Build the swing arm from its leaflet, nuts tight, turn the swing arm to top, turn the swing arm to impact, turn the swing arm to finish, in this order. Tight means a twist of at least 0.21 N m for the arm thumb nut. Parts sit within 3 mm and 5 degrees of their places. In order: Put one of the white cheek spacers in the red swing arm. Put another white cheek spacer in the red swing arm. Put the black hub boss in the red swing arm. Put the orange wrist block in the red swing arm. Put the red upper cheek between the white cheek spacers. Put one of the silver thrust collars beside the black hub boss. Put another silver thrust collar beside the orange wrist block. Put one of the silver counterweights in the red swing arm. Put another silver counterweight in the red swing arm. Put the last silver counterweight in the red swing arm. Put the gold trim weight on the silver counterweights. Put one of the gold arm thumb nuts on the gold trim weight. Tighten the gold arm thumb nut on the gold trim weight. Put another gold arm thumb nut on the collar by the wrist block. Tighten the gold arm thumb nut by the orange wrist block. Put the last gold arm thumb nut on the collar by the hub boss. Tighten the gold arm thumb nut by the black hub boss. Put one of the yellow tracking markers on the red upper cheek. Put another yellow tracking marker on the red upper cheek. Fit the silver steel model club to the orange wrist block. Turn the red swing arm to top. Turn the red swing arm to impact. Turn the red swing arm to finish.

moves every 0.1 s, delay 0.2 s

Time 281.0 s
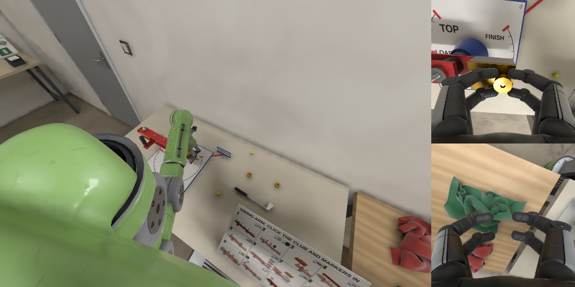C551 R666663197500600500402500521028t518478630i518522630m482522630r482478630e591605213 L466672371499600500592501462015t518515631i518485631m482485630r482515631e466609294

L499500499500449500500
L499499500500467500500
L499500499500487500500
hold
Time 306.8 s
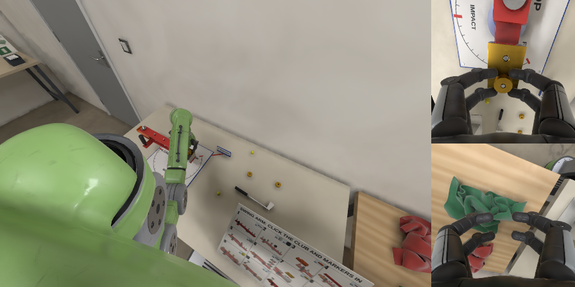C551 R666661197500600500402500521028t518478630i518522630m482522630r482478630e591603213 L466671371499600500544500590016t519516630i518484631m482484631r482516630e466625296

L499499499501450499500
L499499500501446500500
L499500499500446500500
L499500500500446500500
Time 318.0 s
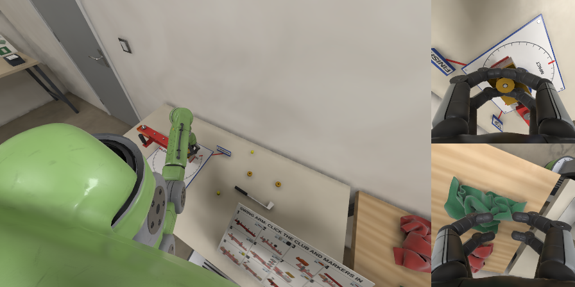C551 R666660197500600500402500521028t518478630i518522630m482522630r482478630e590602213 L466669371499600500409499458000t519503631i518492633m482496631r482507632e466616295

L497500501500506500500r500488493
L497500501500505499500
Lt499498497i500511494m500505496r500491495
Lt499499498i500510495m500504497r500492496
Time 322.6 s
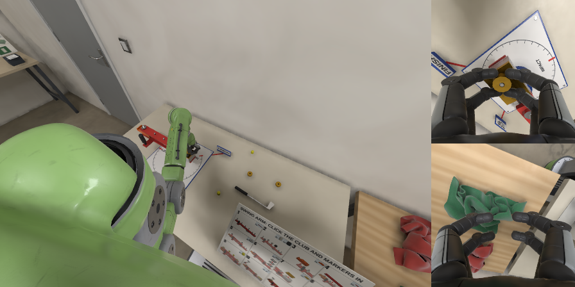C551 R666660197500600500402500521028t518478630i518522630m482522630r482478630e591602213 L466670371499600500407499464009t519509632i518484631m482493632r482507631e466617295

L499500500500506500500t500495496i500510495m500510494r500491495
L499500500500506500500t500490492i500518490m500518488r500484489
L499500500500506500500t500486490i500520487m500522484r500480485
L498499500500506500500i500517490r500481486
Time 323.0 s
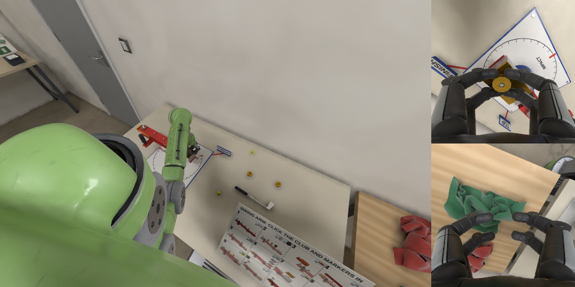C551 R666660197500600500402500521028t518478630i518522630m482522630r482478630e591602213 L466670371499600500404499472004t519507630i518488630m482494631r482505631e466617295

L498498500500506500500t500490493
L498498500500506500500r500480486
L498499500499506500500t499491494i500515491
L498499500499506499500
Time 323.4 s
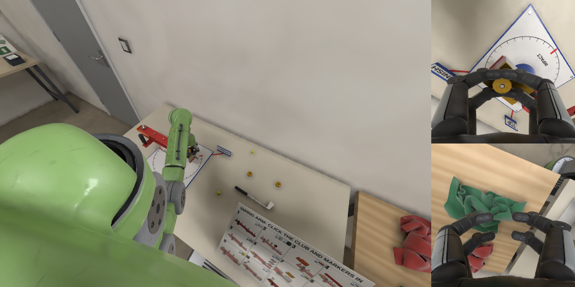C551 R666660197500600500402500521028t518478630i518522630m482522630r482478630e591602213 L466670371499600500402499480000t519503628i518492628m482496631r482505630e466618294

L498499500500506499500m500521485r500479485
L498499500500506500500
L498499500500506500500
L498499500499507500500
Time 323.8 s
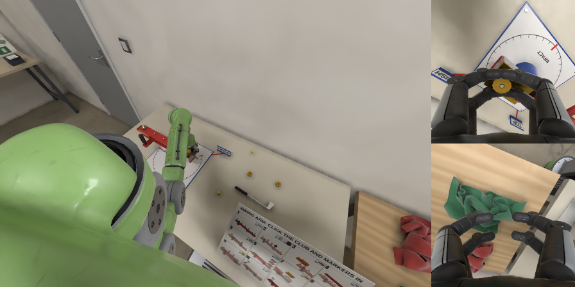C551 R666660197500600500402500521028t518478630i518522630m482522630r482478630e591602213 L466670371499600500401499488000t518502628i518491628m482496631r482505631e466618295

L498499500499506500500
L498499500499504500500
hold
hold
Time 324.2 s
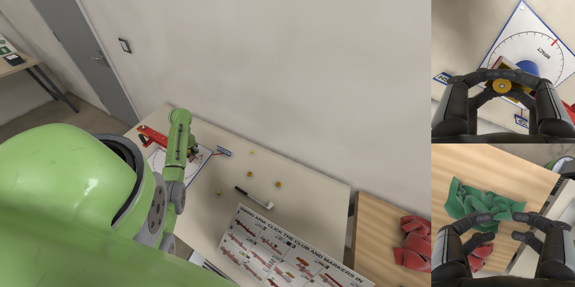C551 R666660197500600500402500521028t518478630i518522630m482522630r482478630e591602213 L466670371499600500400499496000t518501629i518491629m482497631r482506631e466618295

Lt500494494i500515491m500517486r500480486
Lt500503499i500506497m500505493r500492493
Lt500513501i500495501m500490498r500507498
Lt500517503i500491502m500484499r500512499
Lt500517504i500490502m500482500
Lt500511502i500492502m500485501r500508502
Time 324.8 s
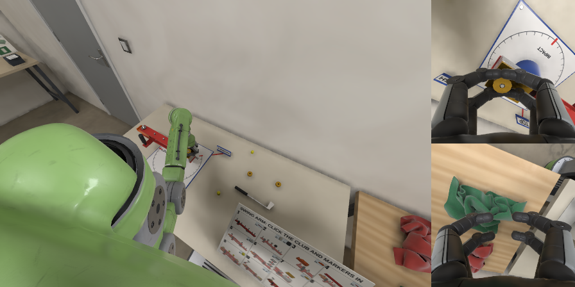C551 R666660197500600500402500521028t518478630i518522630m482522630r482478630e591602213 L466670371499600500400499496002t519507628i518489629m482495629r482508629e466618295

L499500499500501500500t500502500i500496501m500492501r500503501
Lt500498499i500500501m500500501
Li500502500
Lm500503500
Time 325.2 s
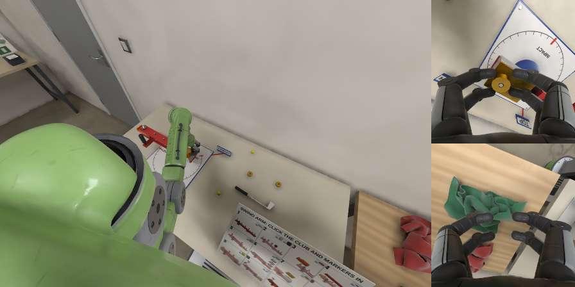C551 R666660197500600500402500521028t518478630i518522630m482522630r482478630e591602213 L465669371499600500400499497025t519521632i518480631m482479630r482518631e466618295

L499500500m500502500
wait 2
Lt500503500i500497500m500498500r500503500
L499499499t500507500i500493500m500493500r500507500
L499498499
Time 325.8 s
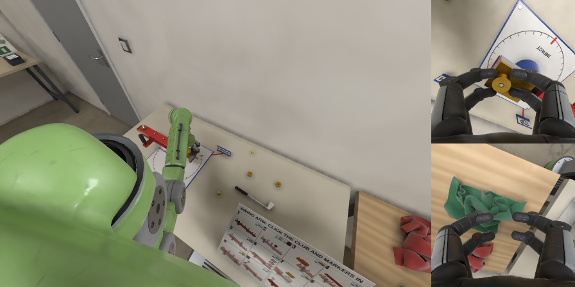C551 R666660197500600500402500521028t518478630i518522630m482522630r482478630e591602213 L466670371499600500400499498020t519518631i518482631m482482631r482518631e466618295

hold
L499498500
L499497500
L499491500500500499500
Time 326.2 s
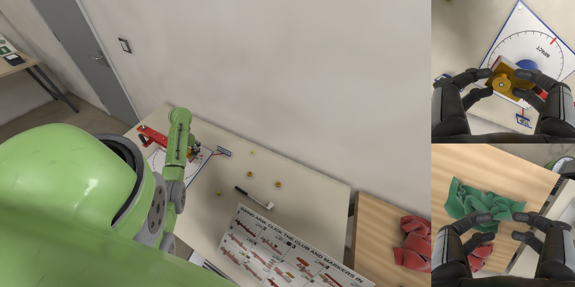C551 R666660197500600500402500521028t518478630i518522630m482522630r482478630e591602213 L466669371499600500400499498034t519525631i518475631m482475631r482524631e466618295

L499485499
L498482499
L499485499500500499500
L499491500
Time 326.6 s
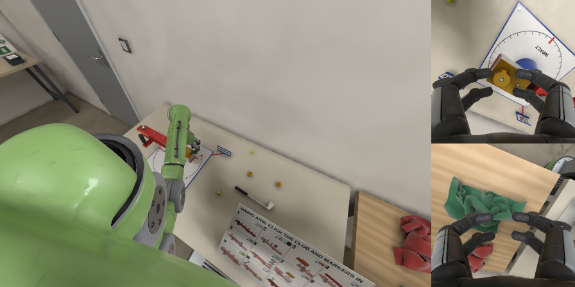C551 R666660197500600500402500521028t518478630i518522630m482522630r482478630e591602213 L466664371500600500400500498034t519525631i518475631m482475631r482525631e466615295

hold
hold
hold
B501500500
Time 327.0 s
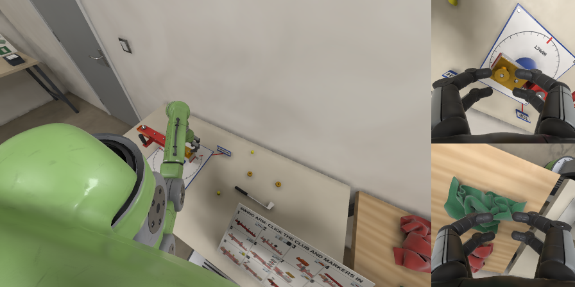C551 R666660197500600500402500521028t518478630i518522630m482522630r482478630e591602213 L466662371500600500400500498034t519525631i518475631m482475631r482525631e466614296

B508500500
B521500500
B533501500
B538501500
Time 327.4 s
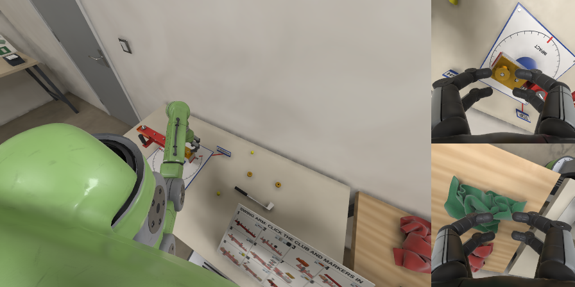C551 R667660198500600501402500521028t518478630i518522630m482522630r482478630e592602215 L466661372501600501400501498034t519525631i518475631m482475631r482525631e467614298

B536501500
B525500500
hold
hold
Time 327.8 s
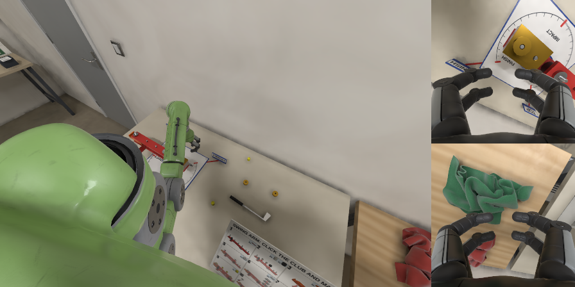C551 R666660196500600500402500521028t518478630i518522630m482522630r482478630e589602209 L465662370500600499400500498034t519525631i518475631m482475631r482525631e464614293

hold
hold
hold
hold
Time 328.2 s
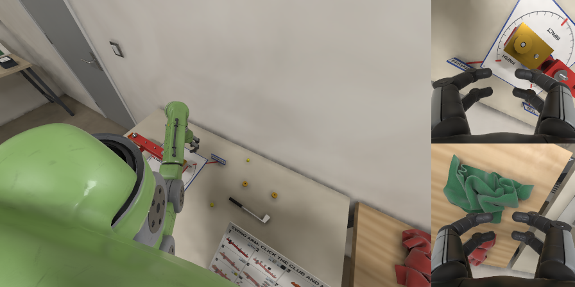C551 R666660197500600501402500521028t518478630i518522630m482522630r482478630e592602215 L466661372501600501400501498034t519525631i518475631m482475631r482525631e467614297

L502502505
hold
hold
hold
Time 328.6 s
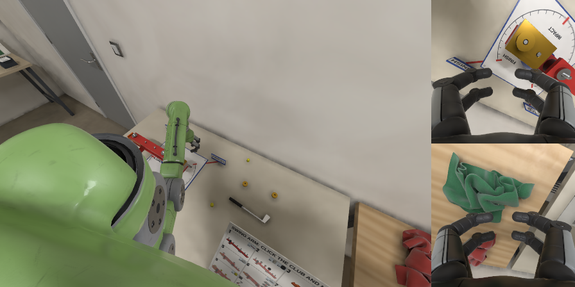C551 R666660196500600500402500521028t518478630i518522630m482522630r482478630e590602211 L465662371500600500400500498034t519525631i518475631m482475631r482525631e465614294

Re500496500 L511502493500501500500
L526507491500502500500
L541511487500503500500
L548514483500503500500
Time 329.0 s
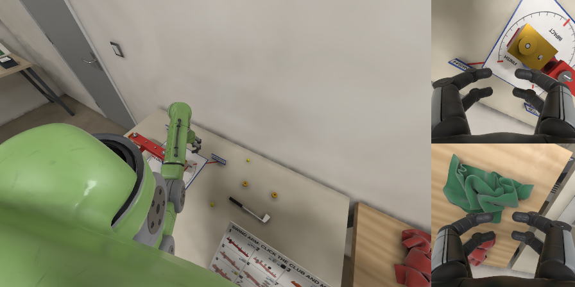C551 R666661197500600500402500521028t518478630i518522630m482522630r482478630e591602213 L471664370500600500400500499034t519525631i518475631m482475631r482525631e467615294

L552513480500503500500
L552513479500503499500
R498499499 L552513480500504499500
L552514480500504499500
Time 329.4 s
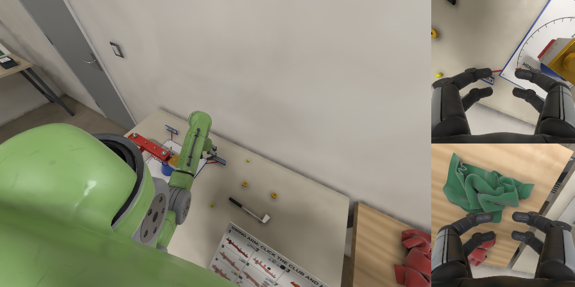C551 R666661197500600500402500521028t518478630i518522630m482522630r482478630e590602213 L491669362499600500400499503034t519525631i518475631m482475631r482525631e470617288

L552514481500503499500
L552514481499503499500
L552513481499504498500
L552513481500504498500
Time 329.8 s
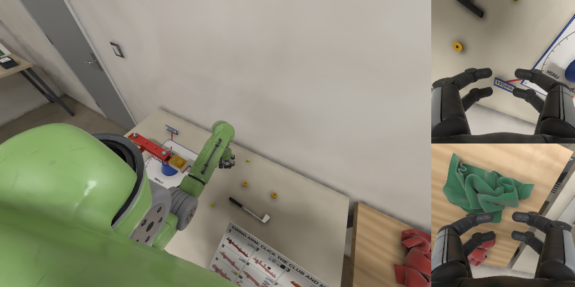C551 R666661197500600500402500521028t518478630i518522630m482522630r482478630e591602213 L514675354499600500400499508034t519525631i518475631m482475631r482525631e475618288

L552513480500503499500
L552513480500503499500
L552513480500503499500
L552513481500504499500
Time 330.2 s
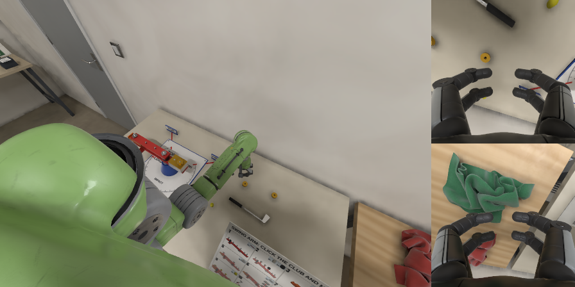C551 R666661197500600500402500521028t518478630i518522630m482522630r482478630e590602213 L535681346499600500401499513034t519525631i518475631m482475631r482525631e483618290

L553512481500504498500
L553512481500503498500
L553512481500503499500
L551512482500503499500
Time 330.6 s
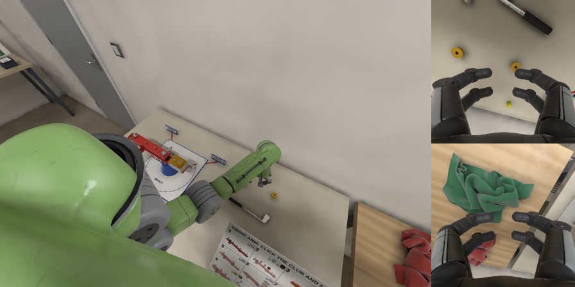C551 R666661197500600500402500521028t518478630i518522630m482522630r482478630e590602213 L557686338499600500402499518034t519525631i518475631m482475631r482525631e495617293

L548511483500503498500
L541511485500503498500
L528512490
L515512494500501499500
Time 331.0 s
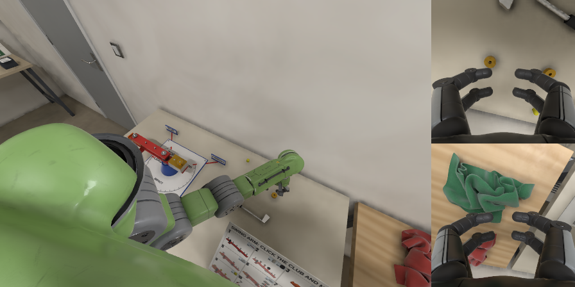C551 R666661197500600500402500521028t518478630i518522630m482522630r482478630e590602213 L577692331499600500402499522034t519525631i518475631m482475631r482525631e510614296

L505508498
hold
hold
hold
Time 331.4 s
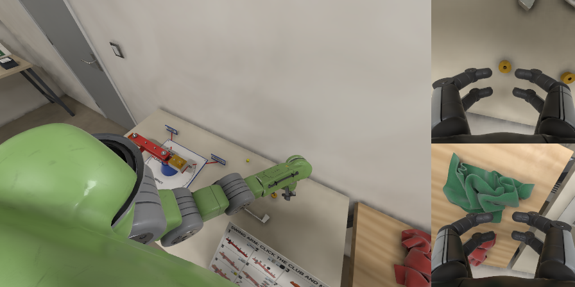C551 R665661197500600500402500521028t518478630i518522630m482522630r482478630e590602213 L581695330500600500403500523034t519525631i518475631m482475631r482525631e515613296

hold
hold
hold
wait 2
Re501495500 L498510505e506493505
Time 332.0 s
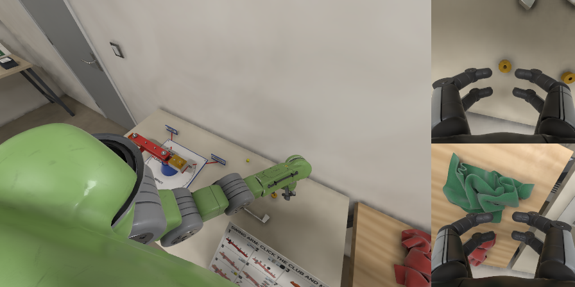C551 R666661197500600500402500521028t518478630i518522630m482522630r482478630e590602213 L581695330500600500403500523034t519525631i518475631m482475631r482525631e514613296

L497521508500499500500
L497526507
L498526504
L499521502
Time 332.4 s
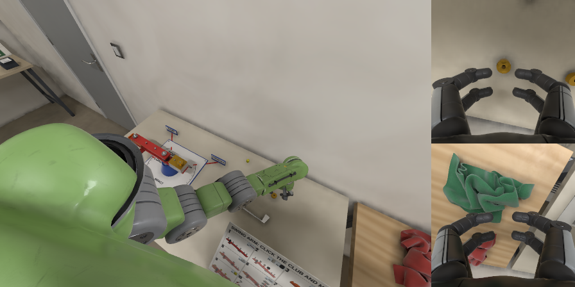C551 R666662197500600500402500521028t518478630i518522630m482522630r482478630e590601213 L581703332499600500402500522034t519525631i518475631m482475631r482525631e517613299

L499515500
L499508499
hold
hold
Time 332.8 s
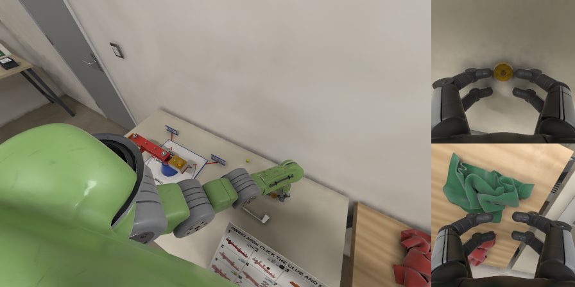C551 R666662197500600500402500521028t518478630i518522630m482522630r482478630e590601213 L581710333500600500402500522034t519525631i518475631m482475631r482525631e520613300

hold
Lt500496500i500503500m500503500r500497500
Lt500494500i500506500m500505500r500495500
Lm500505500r500495500
Lt500497500i500506500m500505500r500495500
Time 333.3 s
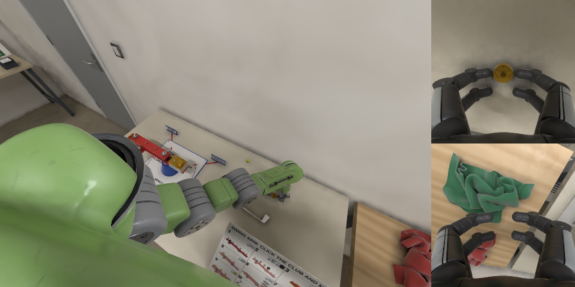C551 R666662197500600500402500521028t518478630i518522630m482522630r482478630e590601213 L581711333500600500402500522031t519523631i518476631m482476631r482523631e520613300

Lt500503500i500500499m500505500r500495500
Li500500499m500505500r500495500
Lt500502499m500505500r500495500
Lm500505500r500495500
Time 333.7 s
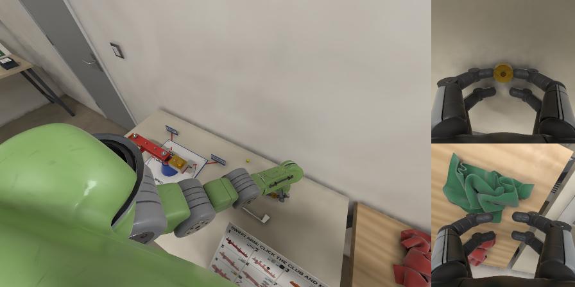C551 R666662197500600500402500521028t518478630i518522630m482522630r482478630e590601213 L581711333500600500402500522027t519522631i518479631m482482631r482517631e520613300

Lm500505500r500495500
Lm500505500r500495500
Lm500505500r500495500
Lm500505500r500495500
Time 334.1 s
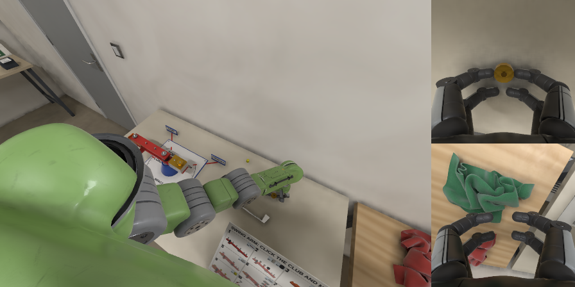C551 R666662197500600500402500521028t518478630i518522630m482522630r482478630e590601213 L581711333500600500402500522028t519523630i518479631m482488631r482511631e520613300

Lm500505500r500495500
Lt500495499i500504498m500503498r500497498
Lt500490497i500510495m500508494r500492494
Lt500487496i500515493m500513491r500487491
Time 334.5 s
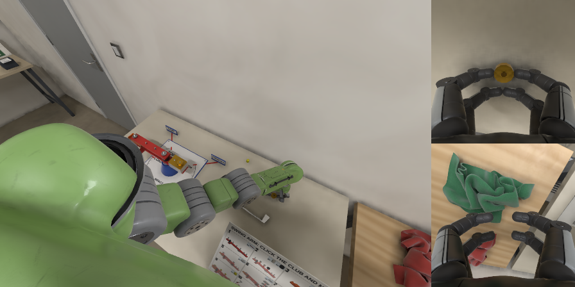C551 R666662197500600500402500521028t518478630i518522630m482522630r482478630e590601213 L581711333500600500402500522028t519523630i518479631m482493631r482507631e520613300

Lt500489495i500516492m500513491r500487491
Lt500489495i500517493m500514492r500487492
hold
hold
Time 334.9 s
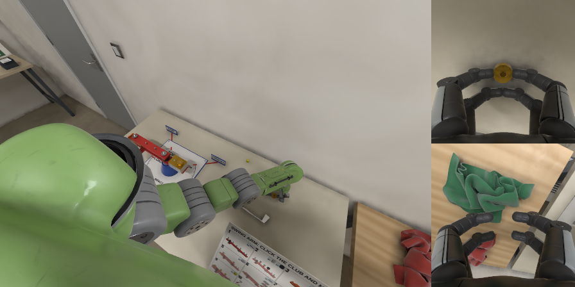C551 R666662197500600500402500521028t518478630i518522630m482522630r482478630e590601213 L581711333500600500402500522022t519519630i518480630m482494629r482505629e520613300

hold
L498497500
L495485501
L488473504500501500500
